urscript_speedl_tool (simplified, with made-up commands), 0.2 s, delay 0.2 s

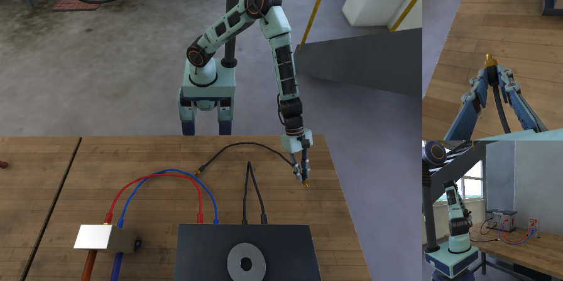R 340 779 318, 26 75 -60, -92 0 -39, 19. Base. Camera 865, -2 85 53, 100 3 0

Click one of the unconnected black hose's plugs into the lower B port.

speedl(in_tool([0.075, 0.223, 0.077, -0.48, -0.01, 0.51]), a=5)
rq_move(255)
set_base([0.000, 0.000, 0.00])
